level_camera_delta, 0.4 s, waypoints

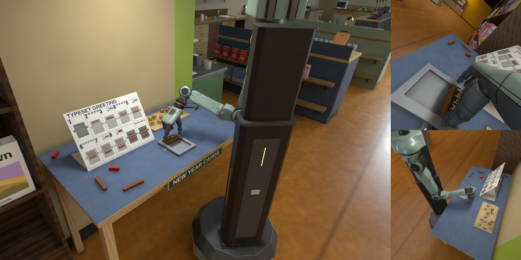R -102 780 1229, 0 100 -1, -68 -1 -73, 69, tips 19 -3 149, 19 116 151, 8 54 76, -14 52 67. Base. Camera 835, 2 51 86, 100 -4 0

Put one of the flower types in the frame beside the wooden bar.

R501500503500500500502t500500500i500503499m499499514r500497513 B500500499
